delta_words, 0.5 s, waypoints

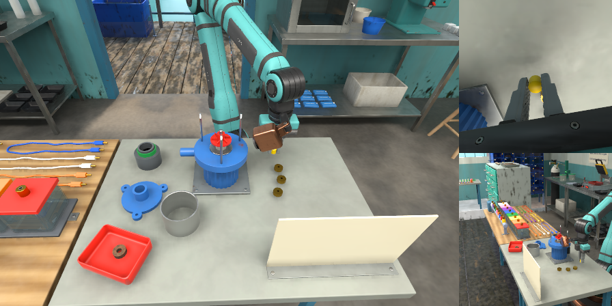R 155 530 619, 0 100 0, 100 0 4, 17. Camera 582, 1 66 75, 100 -2 0

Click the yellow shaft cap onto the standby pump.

R left 41 up 164 near 20 tipaway 0 close 9
